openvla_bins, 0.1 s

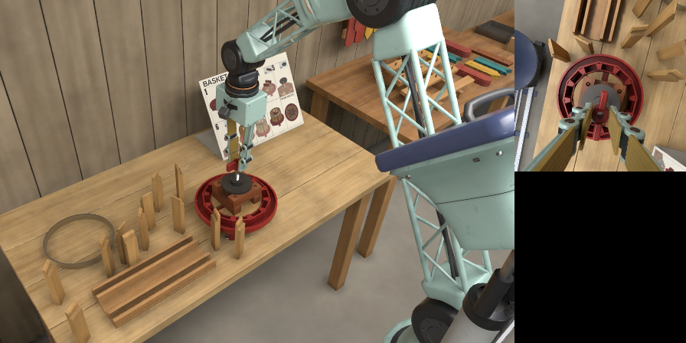R -56 -34 1384, -7 76 65, -72 -48 50, 29. Base. Camera 1096, 6 -76 -64

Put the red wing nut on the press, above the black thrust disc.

128 128 128 128 128 128 0 128 128 128
